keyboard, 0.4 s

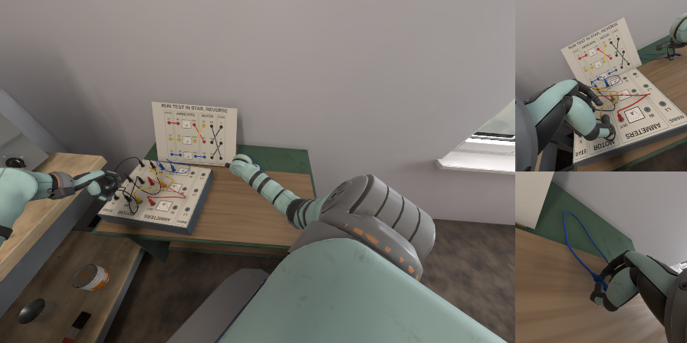R 14 666 537, 1 100 0, 63 0 78, 1, tips 14 29 89, 15 48 91, 6 37 53. L -403 459 299, 38 93 1, 4 0 -100, 11, tips 14 -22 90, 14 -57 92, 6 -36 62. Base. Head -46 46. Camera 698, 4 75 66, 100 -5 0

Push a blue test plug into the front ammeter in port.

R> a19 r2 s13 q24 x1 L> x1
